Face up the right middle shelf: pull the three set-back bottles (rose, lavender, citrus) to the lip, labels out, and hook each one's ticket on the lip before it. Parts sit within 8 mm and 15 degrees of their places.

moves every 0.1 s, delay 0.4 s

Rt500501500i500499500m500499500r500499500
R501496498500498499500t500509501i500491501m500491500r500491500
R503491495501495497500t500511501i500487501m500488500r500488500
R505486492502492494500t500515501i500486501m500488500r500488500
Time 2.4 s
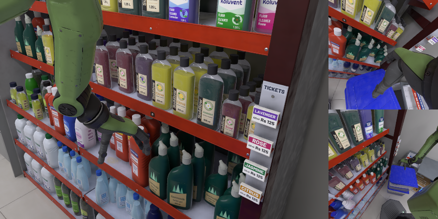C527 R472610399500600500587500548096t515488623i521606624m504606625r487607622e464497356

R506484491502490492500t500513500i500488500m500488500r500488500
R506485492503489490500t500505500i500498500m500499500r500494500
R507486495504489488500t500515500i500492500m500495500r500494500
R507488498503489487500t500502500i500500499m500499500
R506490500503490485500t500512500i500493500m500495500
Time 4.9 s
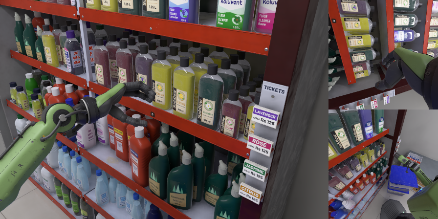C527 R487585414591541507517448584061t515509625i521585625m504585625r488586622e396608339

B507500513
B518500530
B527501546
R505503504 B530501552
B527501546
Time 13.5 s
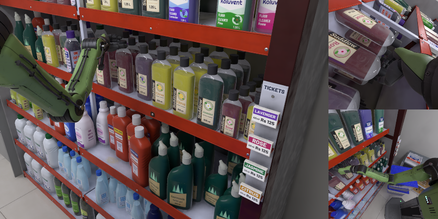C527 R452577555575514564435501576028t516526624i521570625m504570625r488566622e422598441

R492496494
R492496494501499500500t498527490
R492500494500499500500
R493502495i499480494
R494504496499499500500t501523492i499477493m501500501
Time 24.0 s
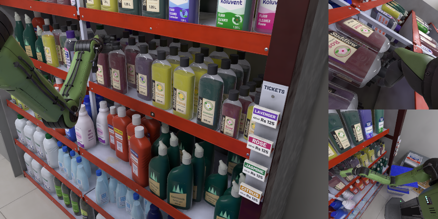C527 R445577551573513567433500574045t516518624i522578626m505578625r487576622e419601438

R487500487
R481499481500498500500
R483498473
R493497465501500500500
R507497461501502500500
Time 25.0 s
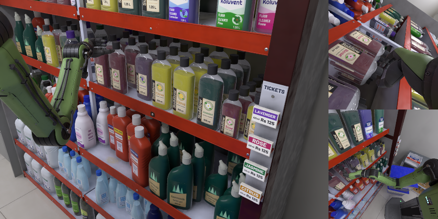C527 R440576531573513567432499573044t515517624i521576626m504576625r487577622e416608425

R517501495499502499500
R508500498
R502500500
hold
hold
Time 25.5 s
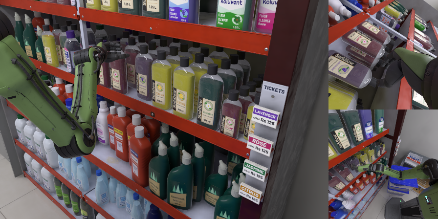C527 R457577519578512562438500578044t515517624i521576626m504576625r487577622e437607411

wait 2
R500501501
hold
R500500501
hold
R500500500
R501500501t500499500i500501500m500501500r500501500
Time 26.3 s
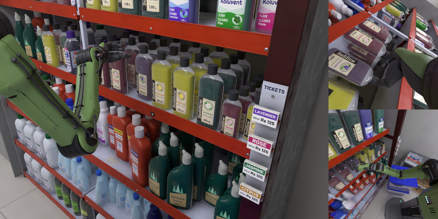C527 R458577519578512561438501579044t515517624i521576626m504576625r487577622e439607410

R506500506500501500500
R513500512500502500500
R521500520501503500500m500501500
R526500525501504500500
R527500524500504500500
R524500521500503500500
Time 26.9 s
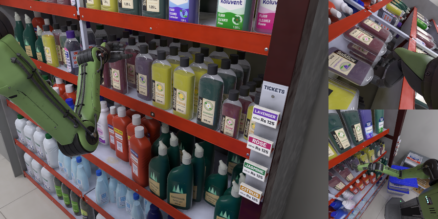C527 R460577521579512561439501579046t515516624i521577626m504577625r487578622e439606411

R519499516500502500500
R513499511500502500500
R506500506
hold
hold
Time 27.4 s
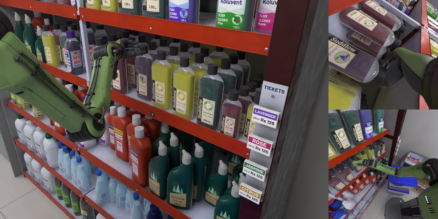C527 R474578533582512556444500583046t515516624i521577626m504578625r487578622e443601421

hold
R500500500
Rt500504500i500495500m500496500r500495500
Rt500512500i500488500m500488500r500487500
Ri500488500m500488500
Rt500510500i500494500m500495500r500494499
Rt500500499r500495499
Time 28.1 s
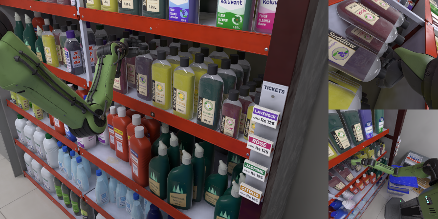C527 R476577536583512555445500584046t515516624i521577626m504578625r487578622e443600424

Rt501512497i499492498m500497499
Rt502523493i499485495m500493497
Rt503531490i499481494m500491497
hold
Rt503531489i499481494m501491497r500498500
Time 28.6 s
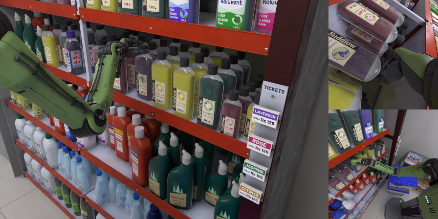C527 R476577536583512554445500584031t515523625i521569626m504569626r487566621e443600424

hold
hold
R499499500
R499497500t502529490
R499495500
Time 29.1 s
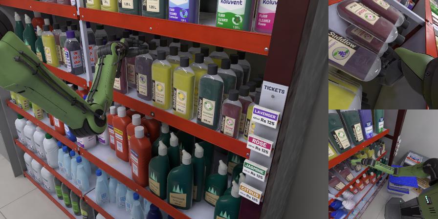C527 R476577536583512554445500584028t515525624i521567626m504568625r487562621e443600424

R498493499t502527491i500482494m500491497
R496492498
R495493497t501526492
R494495495t500526492i499483495m500492498
R492496494t499525492
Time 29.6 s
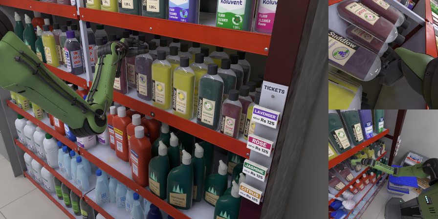C527 R476577536583512554445500584028t516525624i521567626m505568625r487561621e443599424

R491497494500499500500
R491498494
R491498494501499499500
R492499494501499499500t499524493i499484495
R493499495500499500500
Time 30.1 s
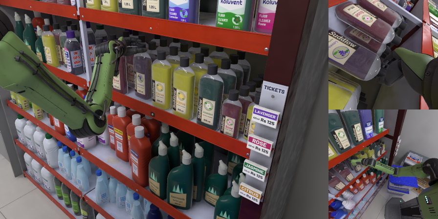C527 R474575534583512555445500583028t517525624i522568626m505567625r487561621e443600424

R495499496m500493497
R496499497
hold
hold
Rt499525492i498483495m500492498
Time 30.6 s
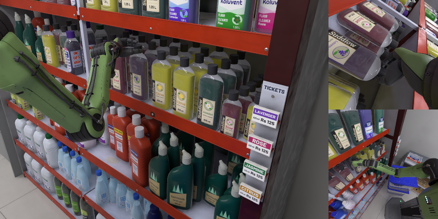C527 R470576532582512557443500582028t517525624i522568626m505567626r487561621e442602421

hold
Rt499526491
R498498499
R497498499
R497497498t499525492m500492497
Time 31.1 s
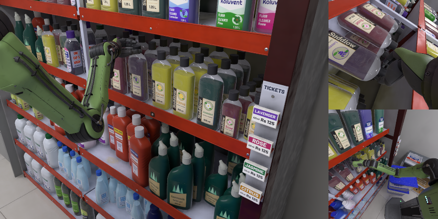C527 R470576531581512557443500582028t517525624i522567626m505567625r487561621e441602421

hold
hold
Rt498524493
hold
hold
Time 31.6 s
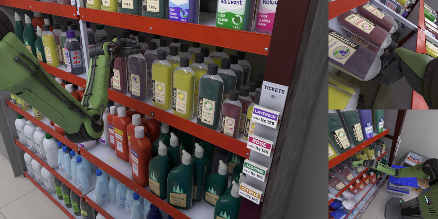C527 R469576531581512557443500582028t516525624i521568626m504568626r487561621e441602421

hold
R498499499
R498500499t499523492i500484495
R499501499
R499502499501499500500
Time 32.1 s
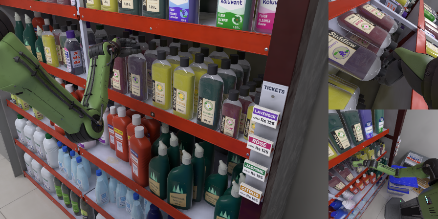C527 R469576531581512557443500582028t516525624i521568626m504568625r487561621e441602421

R499502498t499526492i499483495
R499501498t500528491i498482494m500491497
hold
hold
R499496500
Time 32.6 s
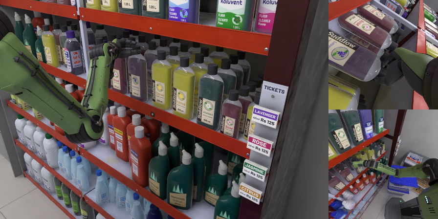C527 R469577531581512557442500582028t515524624i522567626m504568625r487561621e441602420

R499493500
R498491500500500499500
R498492499
R499495499500500500500
R499497499
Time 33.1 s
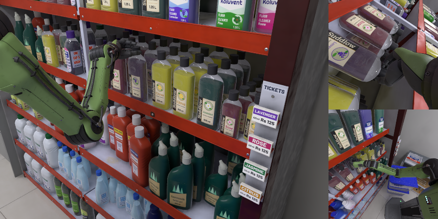C527 R469577531581512558442499582028t515524624i521567626m504567625r487561621e441603419

Rt500527492i500483495m500492497
R499498499500500500500
hold
R498498499t500525492
hold
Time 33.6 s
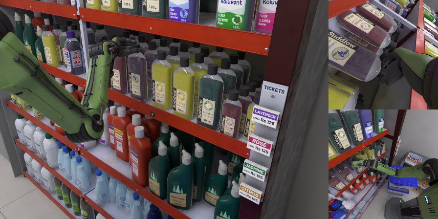C527 R469575531581512557443500582028t515525624i521567626m504567625r487561621e441602421

R498499499t500524492i498484495
Rt500523493m500492497
R499500499
hold
Rt499524493
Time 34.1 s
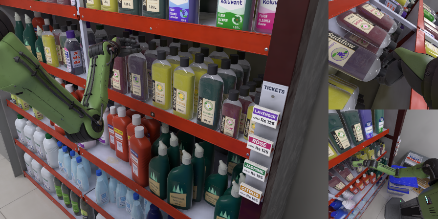C527 R469575531581512557443500582028t515525624i522567626m504568625r487561621e441602421

hold
hold
hold
hold
hold
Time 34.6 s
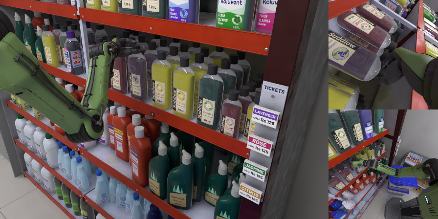C527 R469576531581512557443500582028t516524624i521567626m504567625r487561621e441602421

R498499500
R498501500
R498502500
R498502499500500500500
R498501499
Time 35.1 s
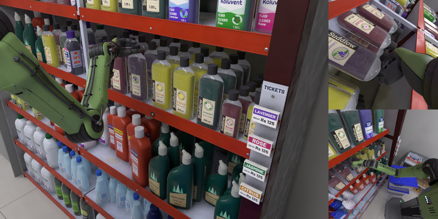C527 R469576531581512557443500582028t516524624i521567626m504567625r487561621e441602421

R499500499
hold
hold
hold
R499500499t499513497i500492498m500496499
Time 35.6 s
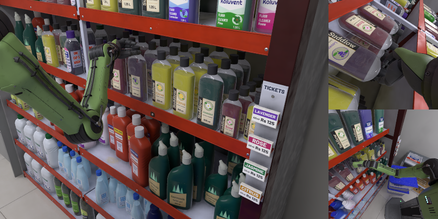C527 R469577531581512557442500582028t516524624i521567626m504567625r487561621e441603420

Rt501500500i500499500m500499500
Rt500499500i500502500m500502500r500502500
R499500499500500500500t500498500i500503500m500503500r500503500
Rt500497500i500504500m500504500r500505500
Rt499493500i500508500m500507500r500510500
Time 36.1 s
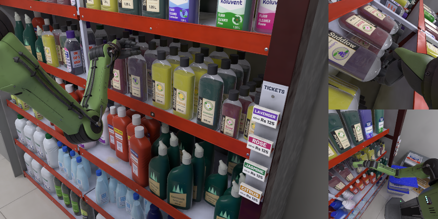C527 R469577531581512557442500582028t515524624i521567626m504567625r487561621e441603420

Rt499495500i500506500r500511500
Rr500510500
hold
Rt500501500
R497500498
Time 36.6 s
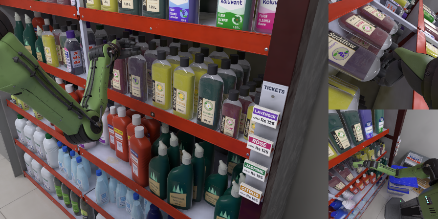C527 R468577531581512558442500582036t516521625i521572626m504571626r487565621e441603420

R493500494500499500500
R487500489500498500500
R481500483500497500500
R482499475
R491497467500499501500
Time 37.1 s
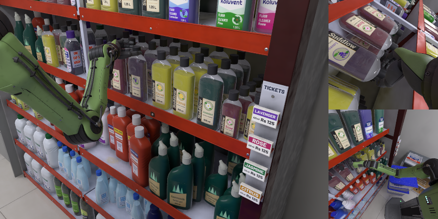C527 R468577531581512558442500581044t515517625i521577626m504576625r487576621e441603420

R504497462499501502500
R517497461498502502500
R527498465497504502500
R534499473496506503500
R533500483497506502500
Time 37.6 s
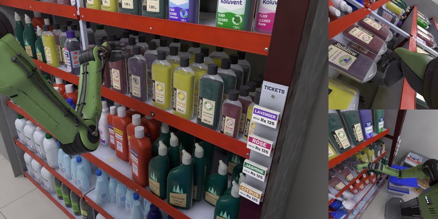C527 R461577519579512560439500579044t515517625i521577626m504576625r487576621e442606409

R525501491497505502500
R515501496
hold
hold
hold
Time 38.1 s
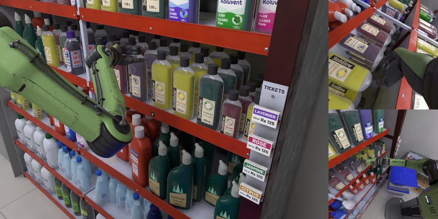C527 R475577503582519554445502583044t515517625i521577626m504576625r487576621e468589391

hold
R500500500
R504500503500501500500t500498500i500501500m500501500r500502500
R512500510501502499500
R521500518502503499500m500501500
R528500524502504499500
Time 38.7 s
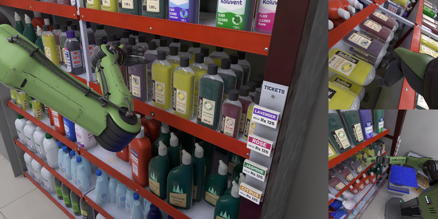C527 R479577501583521552447502585044t515517625i521577626m504576625r487576621e471585389

R528500524502505499500
R522500519501504499500
R513499511
R505499504
R501499500500500500500
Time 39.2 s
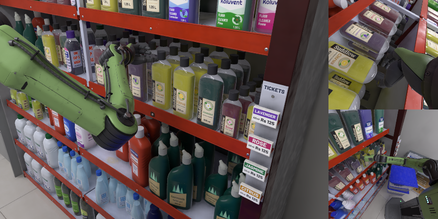C527 R488577508586518548451501587047t515516625i522578626m504577625r487578621e468588396

hold
hold
R499500500500500500500
Rt500505500i499494500m500495500r500496500
Rt500513500i499486500m500488500r500489500
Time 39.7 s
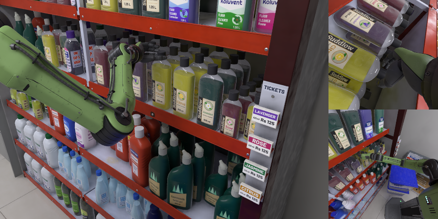C527 R494577514588517545455500589047t515516625i522578626m504578625r487578621e466590402

Rm500488500r500489500
Rt500505500m500494500r500490500
R500500501t500506498i500494498m500499499r500494500
Rt501518495i500488496m500496498r500494500
Rt503528491i500483494m500493497
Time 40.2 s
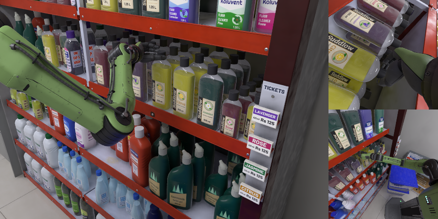C527 R494577514588517545455500589032t515522625i521569626m504570626r487572621e466590402

Rt503532489i499481494m500492497
Rt503532489
Ri499479493m500491497
R499499500
R499497500t503529490i500480493
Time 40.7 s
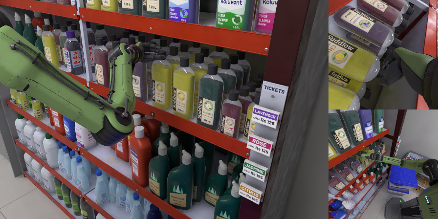C527 R494577514588517545455500589029t515524624i521567626m504568625r487561621e466590402

R500495500500501500500t503527491i500481494m501492497
R499493500t502526492i499482495
R498493499t501524493i499483495m501493498
R497494498m500493498
R496495497t500523493i499483495
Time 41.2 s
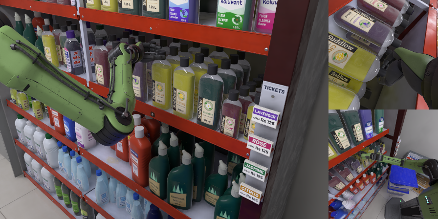C527 R494577514588517544455500589028t515524624i521567626m504568625r487561621e466590402

R496496496t499522494m500494498
R496497496t499521494i499484495
R496498496
R496498496500499500500
R496498496t499523494i498483495
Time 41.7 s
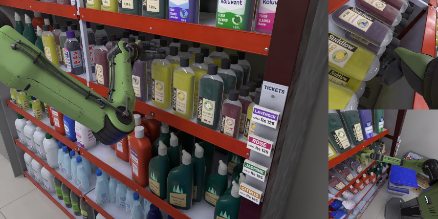C527 R494575513588517544456500590028t517524624i522568626m504568625r487561621e466589403

R496499496t499524493m500493498
R497499497500499500500
R498499498
hold
hold
